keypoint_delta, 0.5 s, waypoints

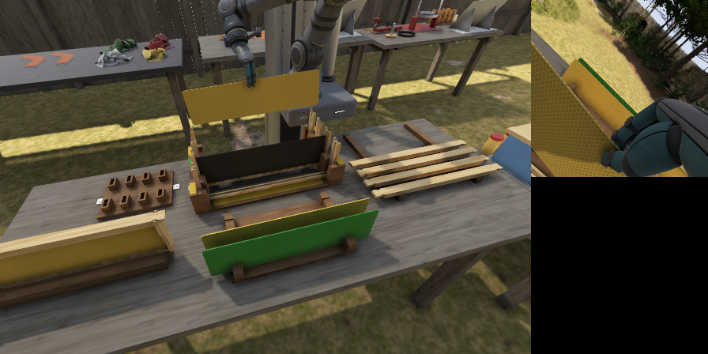R -55 307 753, 9 99 -13, 23 -15 -96, 0, tips 14 34 104, 18 45 105, 4 44 105. Base. Camera 613, -2 69 72, 100 3 0

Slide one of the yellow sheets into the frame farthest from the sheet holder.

R499500499t502511496i499493498m499497498 B500500500
